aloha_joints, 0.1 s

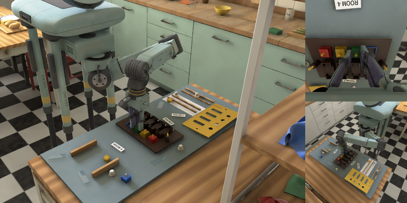R joints -60 110 70 125 62 94 20, 574 -54 55, 0 1 -100, -100 0 0, 23. Torso joints 568. Base. Camera 1330 -679 770, -62 58 -53, 67 74 1
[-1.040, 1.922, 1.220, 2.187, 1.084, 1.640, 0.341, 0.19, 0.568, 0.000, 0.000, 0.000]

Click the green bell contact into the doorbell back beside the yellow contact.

[-1.039, 1.919, 1.229, 2.192, 1.092, 1.635, 0.340, 0.11, 0.568, 0.000, 0.000, 0.000]
